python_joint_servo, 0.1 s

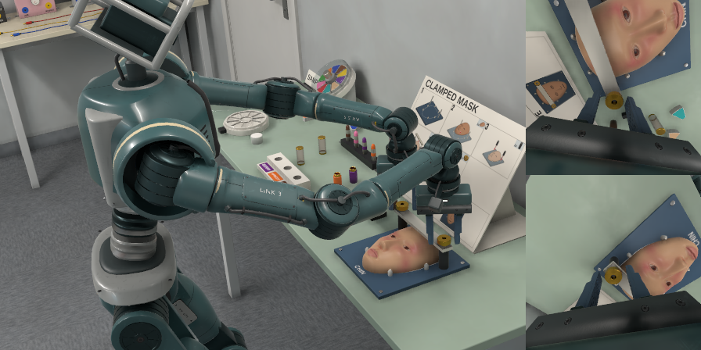R joints 65 8 -53 47 -131 93 138, 608 -126 90, 2 -1 -100, -95 33 -2, 44. L joints 72 5 -77 50 -111 87 -67, 576 42 86, 0 0 -100, -93 36 0, 44. Torso joints 436. Base. Camera 65 -1430 1024, 11 87 -47, 98 -18 -11
right.servo_j([1.128, 0.141, -0.929, 0.820, -2.288, 1.630, 2.408])
right.gripper.move(0.044)
left.servo_j([1.252, 0.085, -1.346, 0.876, -1.943, 1.512, -1.175])
left.gripper.move(0.044)
torso.move(0.436)
base.move(0.000, 0.000, 0.000)

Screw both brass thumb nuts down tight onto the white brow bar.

right.servo_j([1.154, 0.154, -0.998, 0.810, -2.222, 1.607, 1.933])
right.gripper.move(0.046)
left.servo_j([1.240, 0.082, -1.317, 0.874, -1.970, 1.527, -0.693])
left.gripper.move(0.045)
base.move(0.000, 0.000, 0.001)
